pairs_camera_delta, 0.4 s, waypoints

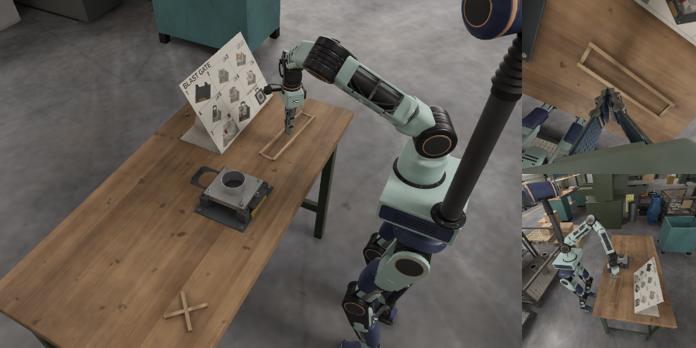R 103 -172 1618, 0 69 73, -28 -70 66, 2. Base. Camera 1140, -1 -69 -72

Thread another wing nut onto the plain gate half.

position x=-43 y=+56 z=-74 rotation rx=-0.4 ry=-12.2 rz=-12.5 grip=-2 | base forward=+0 left=+0 turn_left=+0.0
